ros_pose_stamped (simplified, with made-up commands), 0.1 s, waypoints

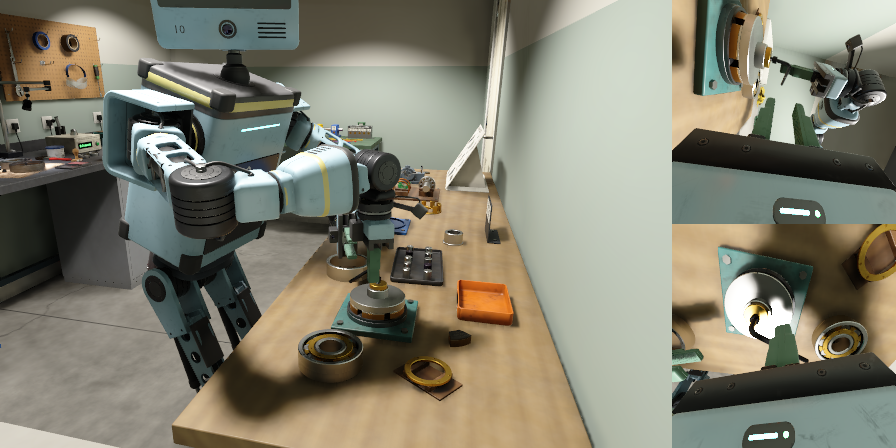R 507 -193 116, 1 0 -100, 54 -84 0, 0. L 413 -72 119, 48 -88 0, 0 0 100, 26. Base. Camera 773 -982 478, -38 87 -30, 92 40 0
right_pose: {position: {x: 0.5065, y: -0.1934, z: 0.1161}, orientation: {x: -0.959, y: -0.283, z: -0.005, w: 0.000}}
right_gripper: {position: 0.0000}
left_pose: {position: {x: 0.4126, y: -0.0716, z: 0.1187}, orientation: {x: 0.687, y: 0.175, z: 0.175, w: 0.683}}
left_gripper: {position: 0.0260}
base: {forward: 0.0000, left: 0.0000, turn_left: 0.000}

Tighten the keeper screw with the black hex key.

right_pose: {position: {x: 0.4811, y: -0.1811, z: 0.1159}, orientation: {x: -0.961, y: -0.277, z: 0.000, w: 0.000}}
left_pose: {position: {x: 0.4129, y: -0.0711, z: 0.1188}, orientation: {x: 0.687, y: 0.176, z: 0.177, w: 0.683}}
base: {forward: 0.0000, left: 0.0001, turn_left: 0.000}
